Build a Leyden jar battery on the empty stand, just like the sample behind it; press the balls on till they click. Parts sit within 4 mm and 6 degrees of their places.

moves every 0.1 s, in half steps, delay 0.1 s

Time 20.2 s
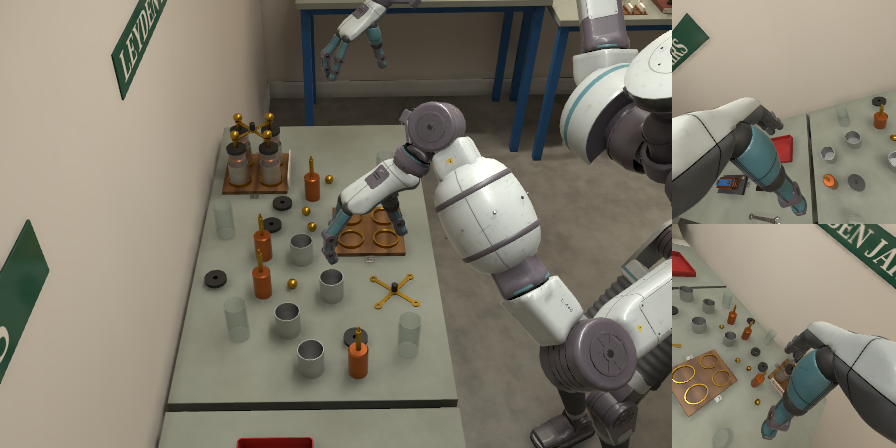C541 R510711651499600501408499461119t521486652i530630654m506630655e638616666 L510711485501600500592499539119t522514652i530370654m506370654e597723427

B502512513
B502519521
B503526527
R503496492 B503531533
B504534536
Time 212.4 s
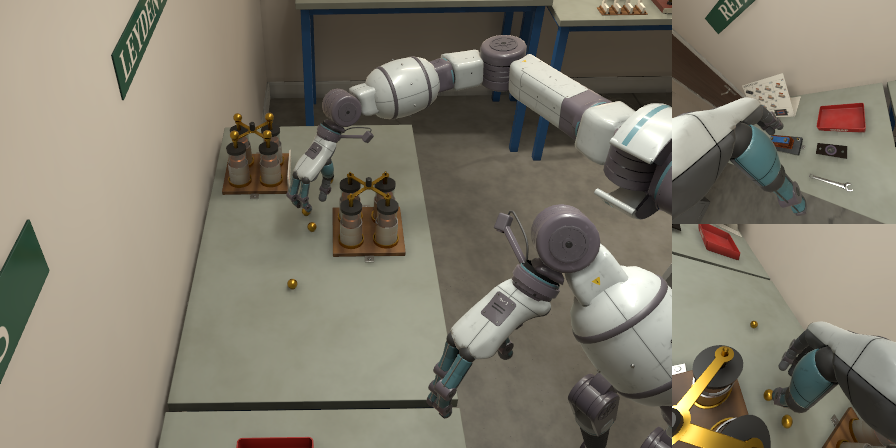C541 R482779604500600502422501437033t522531653i530584654m506584654e606713660 L547710409501600501579499561119t522514652i530370654m506370654e646723375

R512458472504540501500
R515470472506540500500
R515476472504540499500
R515480472504540501500
R515488472504540501500
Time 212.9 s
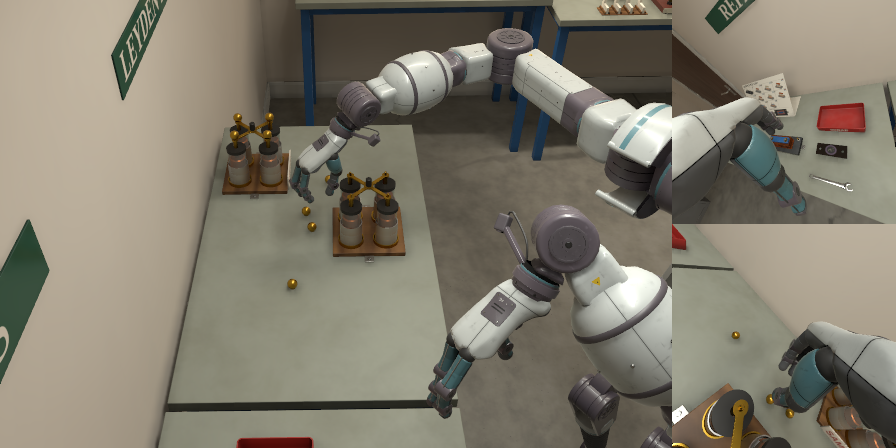C541 R486769597501600505405502469033t522531653i530584654m506584654e608710661 L547710409501600501579499561119t522514652i530370654m506370654e646723375

R515492472504540501500e479504490
R513500471504540499500
R512504472506540500500
R512512472506540500500
R513518473506540500500
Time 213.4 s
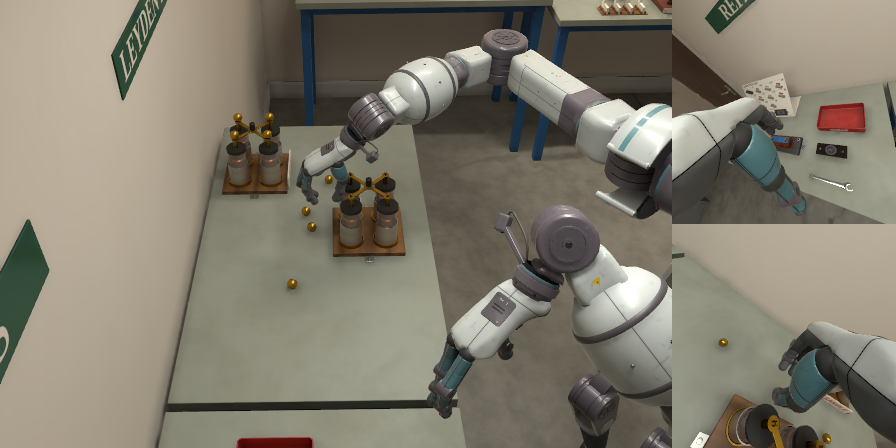C541 R489767591502600508400502505033t522531653i530584654m506584654e604710659 L547710409501600501579499561119t522514652i530370654m506370654e646723375

R513528473504538499500
R513540473504538499500
R513560473506538500500
R513578473507536499500
R510590479504528499500
